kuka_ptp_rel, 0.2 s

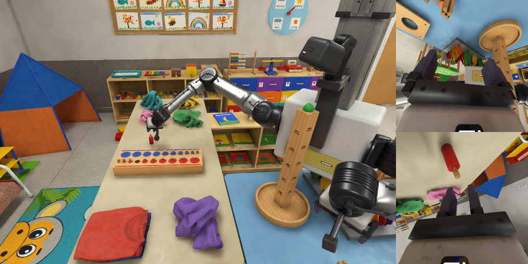R joints 37 107 -70 91 54 -57 -57, 260 -832 109, 0 -68 -73, 93 -27 25, 27. L joints 100 40 -82 114 126 -109 -109, 381 161 287, -40 7 -91, -18 -98 0, 94. Torso joints 206. Base. Camera 885 141 754, -63 -59 -51, -69 73 0

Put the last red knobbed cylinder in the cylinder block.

R: PTP_REL {A1 2.76, A2 -1.29, A3 0.98, A4 -3.68, A5 7.46, A6 -3.42, A7 -2.21}
L: PTP_REL {A1 -0.06, A2 -0.05, A3 -0.03, A4 -0.06, A5 -0.11, A6 0.05, A7 -0.05}
